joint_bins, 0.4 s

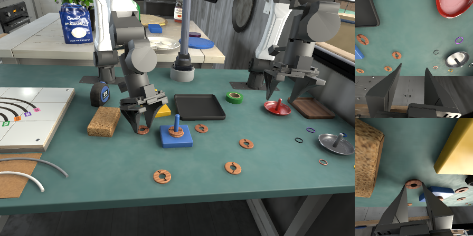R joints 24 10 119 25 84 -12, 386 -145 14, 35 27 -90, -60 80 1, 39. L joints 14 12 90 65 91 3, 389 220 124, 23 -4 -97, 19 98 1, 58. Camera 904 -108 391, -83 10 -55, 7 100 7

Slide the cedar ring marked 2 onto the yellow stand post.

132 97 93 192 129 132 98 128 128 128 128 128 128 196
